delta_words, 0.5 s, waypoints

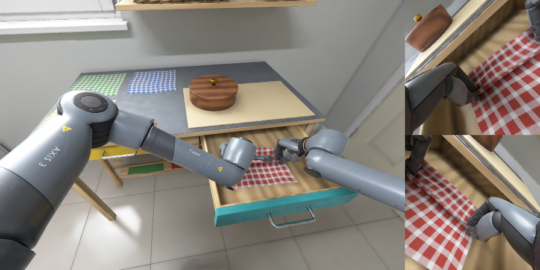R 313 537 401, 0 100 -1, -22 1 98, 0, tips 17 38 123, 24 52 125, 6 51 124, -13 40 64. L 110 536 383, 1 100 0, 9 0 -100, 0, tips 16 -36 124, 24 -51 125, 6 -50 124, -13 -40 62. Base. Head 0 45. Camera 1219, 0 71 71, 100 0 0

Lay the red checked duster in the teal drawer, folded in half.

R right 2 up 2 near 4 cw 1t505532484i499484492m500486492r500500495 L left 2 up 4 near 4 tipaway 0t506465483i498519491m500514491r500499496 B500500500 E500500
